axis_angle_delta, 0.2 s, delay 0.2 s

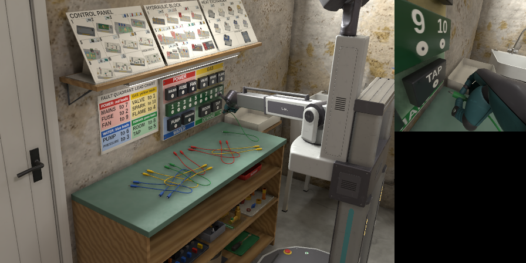R 778 -435 121, 50 -12 -86, -7 -99 10, 0, tips 18 36 104, 19 58 104, 7 33 74, -8 29 67, -17 31 60. Base. Camera -435 1900 1027, 48 -79 -37, -85 -53 2

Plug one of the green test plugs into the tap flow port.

position: 2.2 -0.6 0.5; rotation: -0.72 -0.05 -0.69 1.1; thumb: 0.0 0.2 -0.2; index: 0.1 -0.4 -0.2; middle: 0.0 0.0 0.0; ring: -0.1 0.0 -0.1; little: 0.1 0.0 0.1
base: 0.0 0.0 0.0
